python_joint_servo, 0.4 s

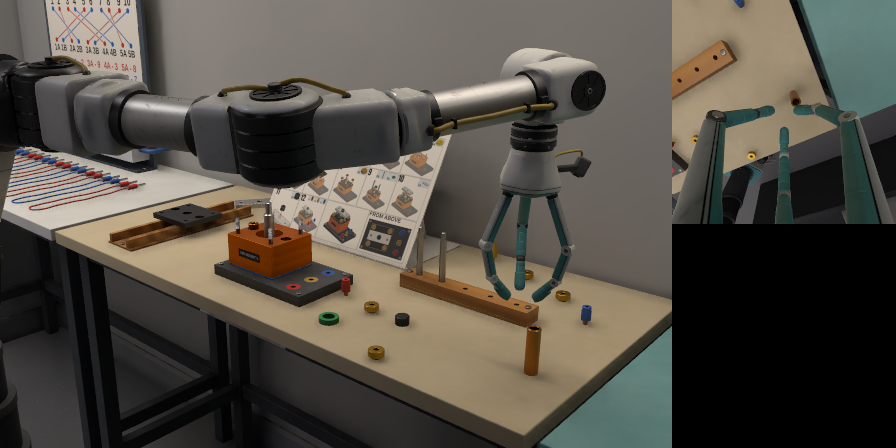R joints 96 112 -83 58 -95 97 -60, 166 -841 123, 0 1 -100, -99 -11 0, 34, tips 0 -23 200, 20 12 199, -20 12 199. Torso joints 310. Base. Camera -829 -868 532, 91 27 -31, 28 -96 -1
arm.servo_j([1.675, 1.947, -1.449, 1.018, -1.662, 1.696, -1.048])
arm.gripper.move(0.034)
arm.move_thumb(0.000, -0.023, 0.200)
arm.move_index(0.020, 0.012, 0.199)
arm.move_middle(-0.020, 0.012, 0.199)
torso.move(0.310)
base.move(0.000, 0.000, 0.000)

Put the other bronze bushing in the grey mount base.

arm.servo_j([1.668, 1.925, -1.489, 0.919, -1.654, 1.646, -1.070])
arm.move_index(0.020, 0.011, 0.200)
arm.move_middle(-0.019, 0.012, 0.199)
